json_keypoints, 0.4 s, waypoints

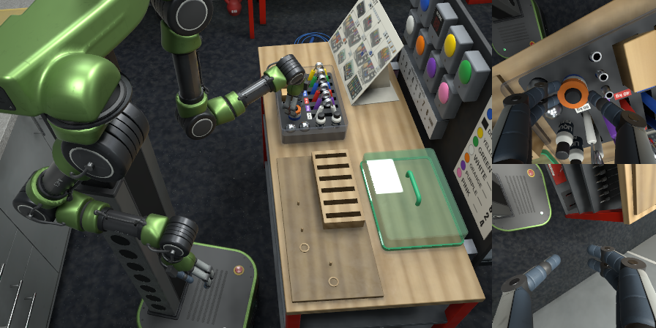R 170 -225 957, 35 -2 -94, 94 -4 35, 40, tips 0 -29 145, 12 28 146, -12 28 146. L 329 497 941, -2 -3 -100, 25 97 -3, 38, tips 0 28 145, 12 -27 147, -12 -27 146. Base. Camera 468 -673 2077, -18 60 -78, 98 21 -6
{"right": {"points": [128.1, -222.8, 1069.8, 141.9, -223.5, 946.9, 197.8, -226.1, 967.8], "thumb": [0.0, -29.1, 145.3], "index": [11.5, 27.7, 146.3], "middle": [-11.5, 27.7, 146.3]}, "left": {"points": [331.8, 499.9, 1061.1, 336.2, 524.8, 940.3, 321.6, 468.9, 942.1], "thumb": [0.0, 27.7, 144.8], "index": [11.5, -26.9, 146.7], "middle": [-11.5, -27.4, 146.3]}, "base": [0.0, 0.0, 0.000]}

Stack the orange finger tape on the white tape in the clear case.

{"right": {"points": [128.1, -222.7, 1069.8, 141.9, -223.3, 947.0, 197.9, -226.0, 967.8], "thumb": [0.0, -28.9, 144.9], "index": [11.5, 28.0, 146.4], "middle": [-11.5, 28.0, 146.4]}, "left": {"points": [331.8, 499.8, 1061.2, 336.9, 527.7, 940.3, 320.8, 465.9, 942.3], "thumb": [0.0, 30.5, 144.8], "index": [11.5, -30.4, 147.0], "middle": [-11.5, -30.3, 146.2]}, "base": [0.1, 0.0, 0.000]}
